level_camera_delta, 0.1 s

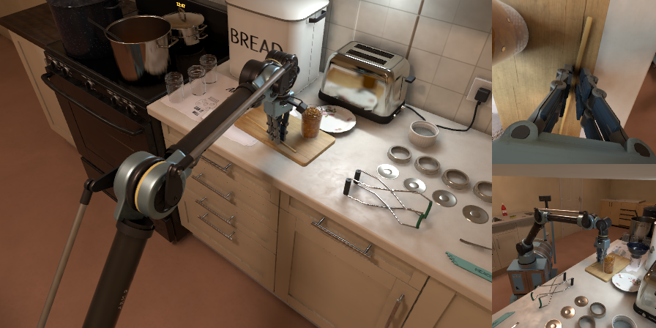R 89 820 1027, -1 100 0, -77 0 -63, 14. Camera 858, -1 68 73, 100 2 0

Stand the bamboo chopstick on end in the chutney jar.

R500501500500500500486
